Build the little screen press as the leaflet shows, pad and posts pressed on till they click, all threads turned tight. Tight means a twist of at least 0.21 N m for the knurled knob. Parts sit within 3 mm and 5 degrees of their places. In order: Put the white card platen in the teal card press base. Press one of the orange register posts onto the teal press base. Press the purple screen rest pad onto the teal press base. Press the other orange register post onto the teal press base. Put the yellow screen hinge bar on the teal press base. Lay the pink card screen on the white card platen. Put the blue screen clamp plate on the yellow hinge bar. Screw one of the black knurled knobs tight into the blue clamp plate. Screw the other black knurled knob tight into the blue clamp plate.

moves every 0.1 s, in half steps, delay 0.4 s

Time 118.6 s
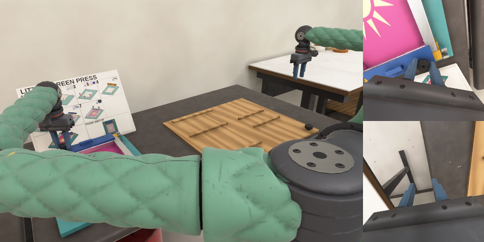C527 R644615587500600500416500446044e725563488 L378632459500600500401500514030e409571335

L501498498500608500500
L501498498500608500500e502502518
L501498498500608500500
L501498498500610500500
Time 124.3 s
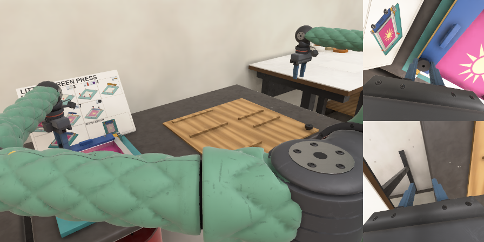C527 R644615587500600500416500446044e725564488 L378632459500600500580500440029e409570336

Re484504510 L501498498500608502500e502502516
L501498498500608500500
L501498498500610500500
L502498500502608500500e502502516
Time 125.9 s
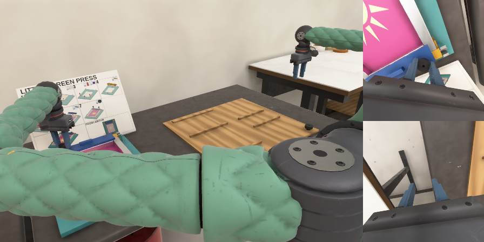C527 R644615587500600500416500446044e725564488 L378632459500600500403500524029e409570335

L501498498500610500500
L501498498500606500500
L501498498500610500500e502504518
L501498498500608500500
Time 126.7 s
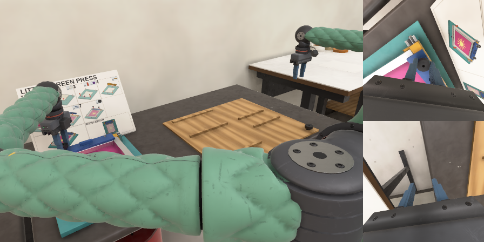C527 R644615587500600500416500446044e725565488 L378632459500600500529500596029e409570336

L501498498500522500500
hold
hold
L501498498500500500513
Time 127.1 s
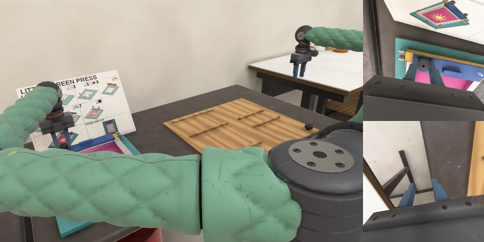C527 R644615587500600500416500446044e725564488 L378632459500600500589500546029e409571336

hold
hold
hold
L500498498500492500500
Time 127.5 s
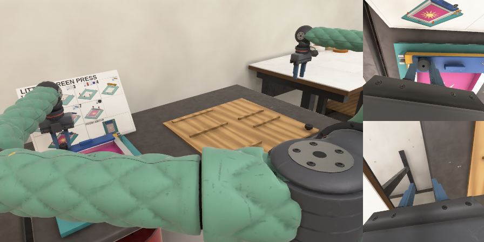C527 R644615587500600500416500446044e725564488 L378632459500600499593500537029e409571336

L500498498500456500500e502500518
L500496498500416500500
L500496498500398500500
L501496498500396500500e502502518
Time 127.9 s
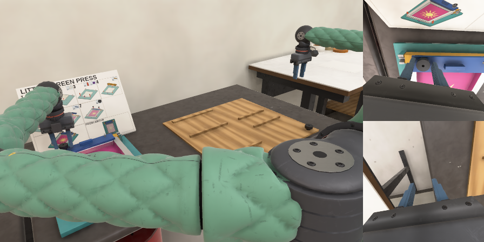C527 R644615587500600500416500446044e725564488 L378632459500600499593500537042e409571336

L501498498500396500500
L501496498500396500500
L500500498500398500500e502506518
L500498498500396500500
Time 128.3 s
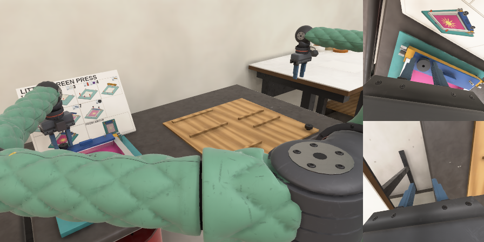C527 R644615587500600500416500446044e725565488 L378632459500600499562500578042e409571336

L501496498500394500500e502502516
L501498498500396500500
L500496498500396500500e502500516
L500496498500394500500
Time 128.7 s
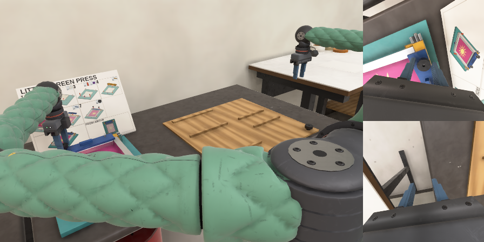C527 R644615587500600500416500446044e725564488 L378632459501600500489501599042e409571336

L500496498500396500500
L501498498500396500500e502502516
L501498498500394500500
L500496498500394500500
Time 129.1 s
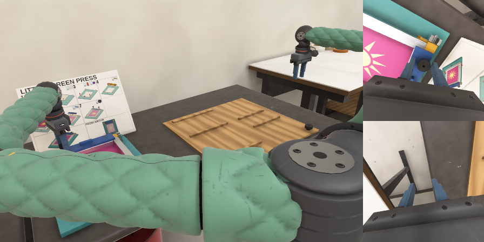C527 R644615587500600500416500446044e725565488 L378632459501600500422501563042e409570336

L500498498500394500500e502506518
L500498498502394500500
L501498498502396500500
L501498498500394500500e502504518
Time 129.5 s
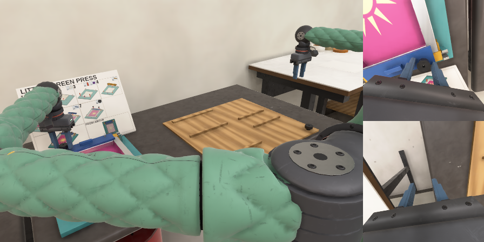C527 R644615587500600500416500446044e724565488 L378632459500600500401500489042e409570335

L500496500500394500500
L500496498500394500500e502502518
L499500496500394500500
L500496498500396500500e502500518
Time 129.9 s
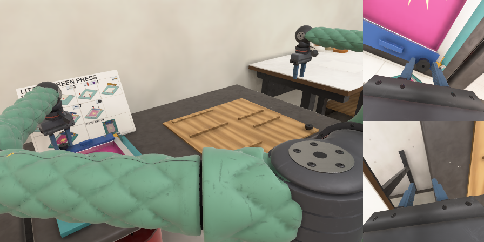C527 R644615587500600500416500446044e724565488 L378632459500600501437501422042e409571335

L501496498502396500500
L501496498502396500500
L501498498500396500500e502502518
L500498498500404500500
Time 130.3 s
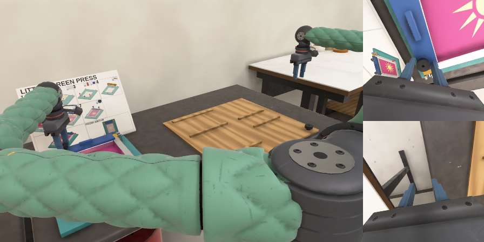C527 R644615587500600500416500446044e725565488 L378632459499600500511500401042e409570335

L500498498500438500500
hold
hold
hold
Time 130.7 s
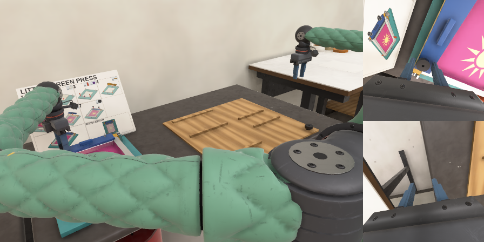C527 R644615587500600500416500446044e725565488 L378632459499600500578501438042e409570335

hold
L501496498500500500460
L501496498500500500460
L500496498500500500460
L500498498500500500471
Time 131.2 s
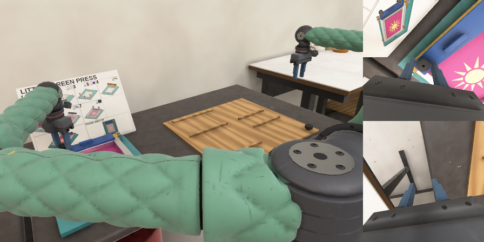C527 R644615587500600500416500446044e724565488 L378632459499600500592501461042e409570335

L500498498500508500500
L500498498500544500500
L500498498502582500500e501502514
L500498498500600500500
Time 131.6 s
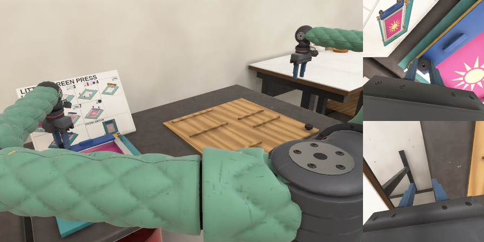C527 R644615587500600500416500446044e725565488 L378632459499600500592500461029e409570336

L501498498500604500500
L502498500500604500500e502506518
L501498498500606500500
L501498498500604500500
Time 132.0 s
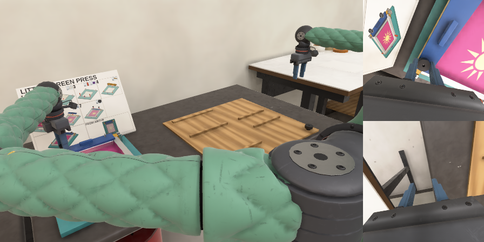C527 R644615587500600500416500446044e724565488 L378632459499600500569500427029e409570335

L501498498500604500500e502502516
L501498498500606500500
L501498498500606500500
L501498498500604500500e502506518
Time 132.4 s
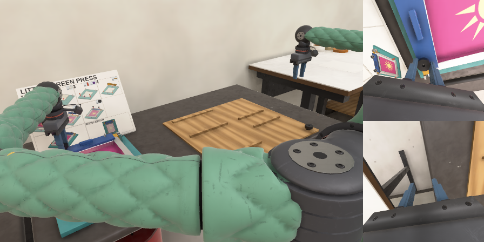C527 R644615587500600500416500446044e724565488 L377632459499600500498500400029e409570335

L501498498500604500500
L501498498500606500500e502502518
L501498496500606500500
L501498496500604500500
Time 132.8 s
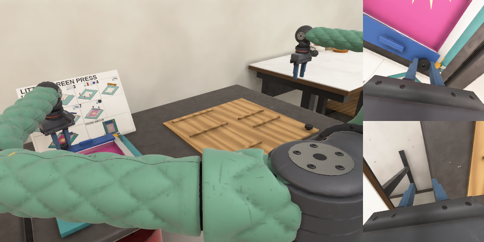C527 R644615587500600500416500446044e725565488 L378632459500600501428500431029e409571335

L501498496500604500500e502506518
L501498496500606500500
L499498496500606500500e501500522
L499498496500606500500
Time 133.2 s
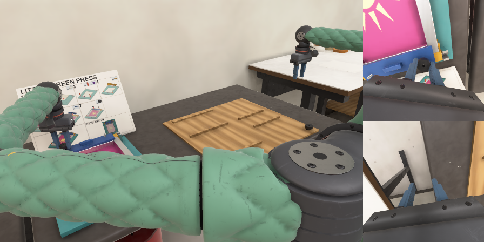C527 R644615587500600500416500446044e725565488 L378632459500600501400500502029e409570335

L499498496500606500500
L499498496500604500500e502504518
L499498496500606500500
L499498496500604500500
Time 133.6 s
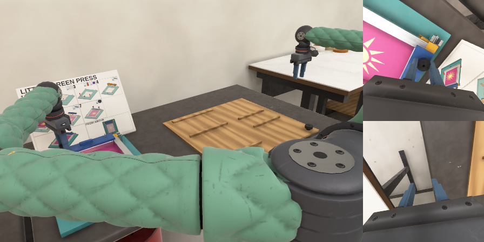C527 R644615587500600500416500446044e725565488 L378632459501600500432500573029e409570336

L499498496500606500500e501504522
L500498498500606500500
L500498498500604500500
L498498499500604500500e503504520
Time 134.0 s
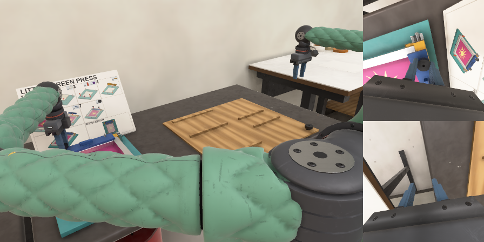C527 R644615587500600500416500446044e725564488 L378632459501600500502500600029e409570336

L498498499500598500500
L500498498500562500500
hold
L500498498500504500500
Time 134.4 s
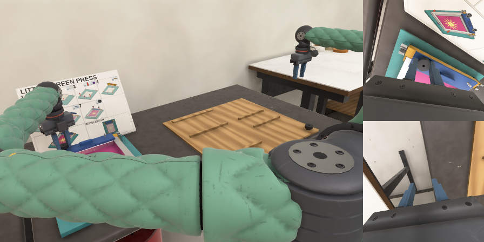C527 R644615587500600500416500446044e724565488 L378632459500600499572500569029e409571336

hold
hold
L500498498500500500513
hold
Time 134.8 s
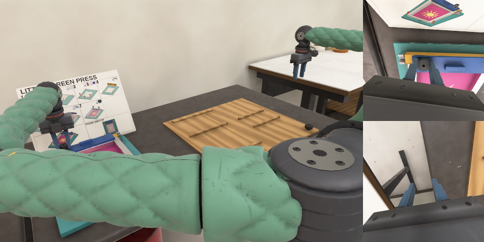C527 R644615587500600500416500446044e724564488 L378632459500600499593500538029e409571336

hold
hold
L501496498500492500500
Re484500510 L501496498500456500500e502500516
L501496498500418500500
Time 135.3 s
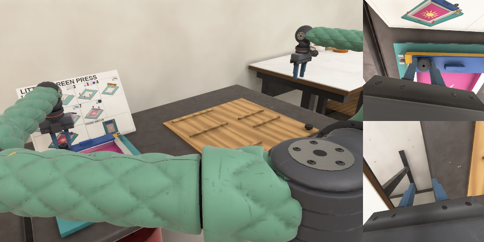C527 R644615587500600500416500446044e725564488 L378632459500600499593500537041e409571336

L500496498500400500500
L500498498500394500500e502504518
L501498498500394500500
L501496498500394500500e502500516
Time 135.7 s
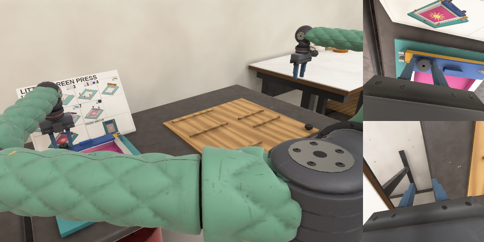C527 R644615587500600500416500446044e725564488 L378633459500600499582500557042e409571336

L501498498500396500500
L500496500500396500500
L500498500500396500500e502502518
L501498498500396500500
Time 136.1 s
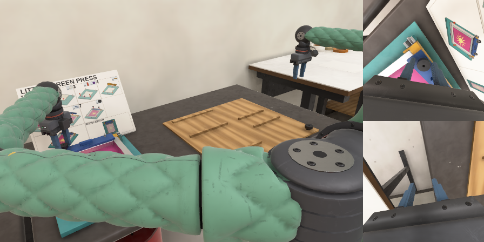C527 R644615587500600500416500446044e725563488 L378632459501600500518500598042e409571336

L501496498500394500500
L500498498500398500500e502506518
L500498498500394500500
L501498498500396500500e502500516
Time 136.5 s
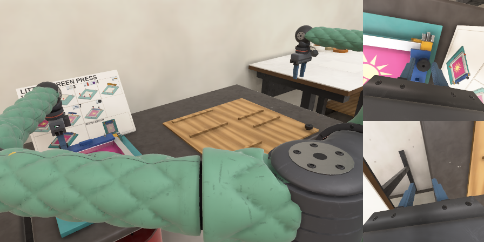C527 R644615587500600500416500446044e725564488 L378633459501600500443500582042e409570336

L501498498500394498500
L500496498500396500500
L500496498500396500500e502506518
L500498498502396500500
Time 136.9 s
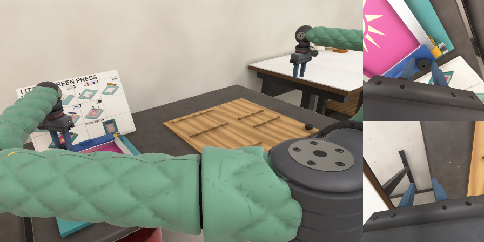C527 R644615587500600500416500446044e725563488 L378632459500600501402500518042e409571335

Re484504510 L500496498502396500500e502500518
L501500498500398500500
L502496500500396500500
Re482504511 L501498498500396500500e503504520
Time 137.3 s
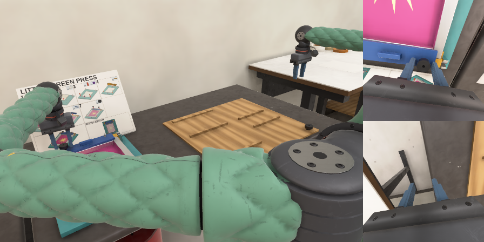C527 R644615587500600500416500446044e725564488 L378632459500600501418500443042e409571335

L499498496500396500500
L500496498500396500500
L500496498502394500500e501500520
L500498498500396500500
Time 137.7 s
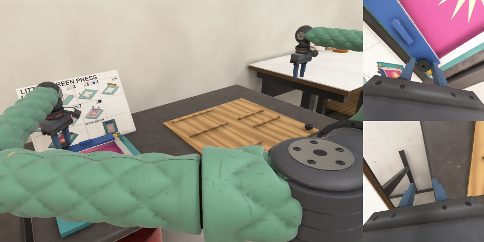C527 R644615587500600500416500446044e725564488 L378632459500600501482501402042e409571335

L499496496500394500500
L501498498500400500500e502504518
L501498498500438500500
hold
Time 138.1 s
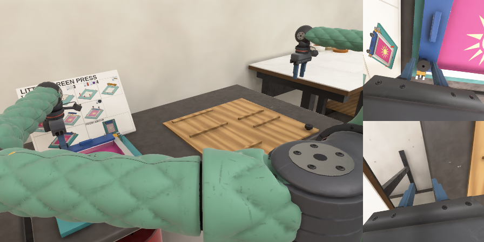C527 R644615587500600500416500446044e725564488 L377632459499600500556501417042e409570335

hold
L500498498502500500500
hold
hold
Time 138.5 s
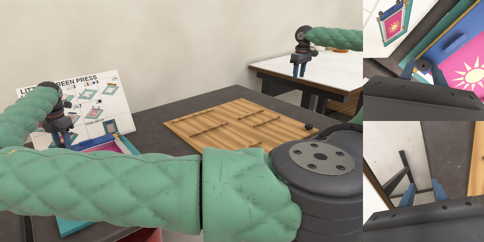C527 R644615587500600500416500446044e725564488 L378632459499600499592500461042e409570336

L501496498500500500460
L501496498500500500460
L500498498500500500460
L500498498500500500460
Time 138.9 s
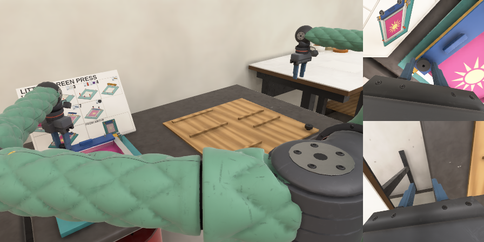C527 R644615587500600500416500446044e725564488 L377632459500600500592500461042e409570335

hold
hold
L501498498500508500500
L501498498500542500500
L500498498500580500500
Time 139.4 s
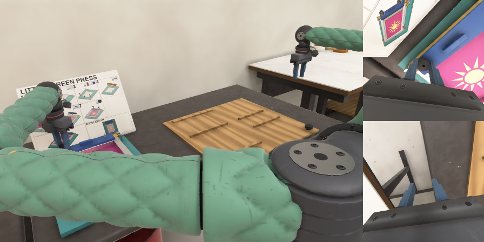C527 R644615587500600500416500446044e725564488 L378632459500600500592500461029e409570336

L501498498500596500500e502500516
L501498498500600500500
L501498498500600500500
L501498498500600500500
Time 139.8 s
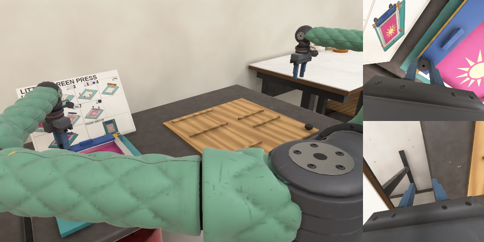C527 R644615587500600500416500446044e724564488 L378632459500600500582500442029e409570335

L501498498500600500500e502504518
Re483506513 L501498498502602500500
L501498498502600500500
L501498498500600500500
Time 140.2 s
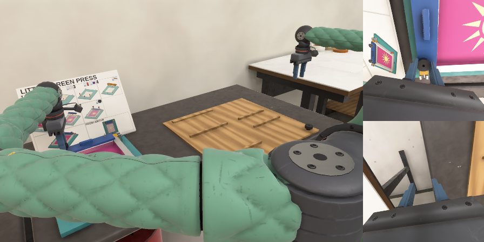C527 R644615587500600500416500446044e725564488 L378632459500600500521500402029e409570335

Re484506510 L501498498502600500500e502504516
L501498498502602500500
L501498498502600500500
Re482504511 L501498498502600500500e502506518
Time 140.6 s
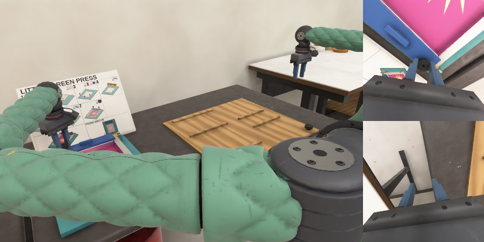C527 R644615587500600500416500446044e725564488 L378632459500600500448500414029e409570335

L501498498502602500500
L501498498502600500500
L501498498502600500500e501504520
L501498498502602500500
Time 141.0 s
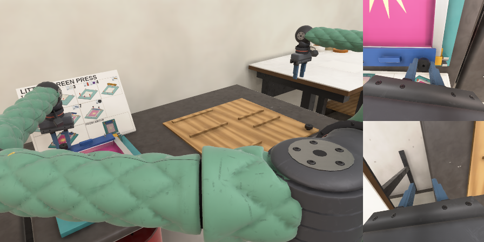C527 R644615587500600500416500446044e725565488 L378632459500600500404500473029e409571335

L501498498500602500500
L501498496500598498500e502502518
L500498498500600500500
L499498496500594500500
